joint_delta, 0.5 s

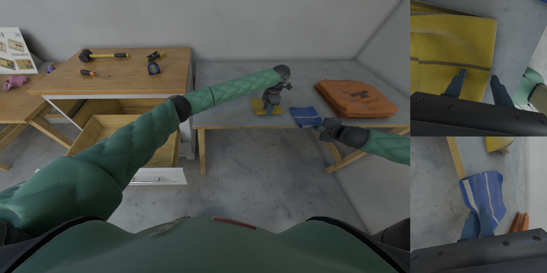R joints 74 97 -103 124 13 -24 -13, 620 -584 819, 82 6 -57, 57 1 82, 8. L joints 68 -10 -75 68 67 -96 -16, 735 -366 822, -6 -5 -100, -100 -1 7, 50. Torso joints 619. Base. Head 0 53. Camera 135 -9 1370, 60 1 -80, 0 -100 -1

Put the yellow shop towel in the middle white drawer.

R500500500500500500500496 L503495502478499505484500 B500500500 E500500
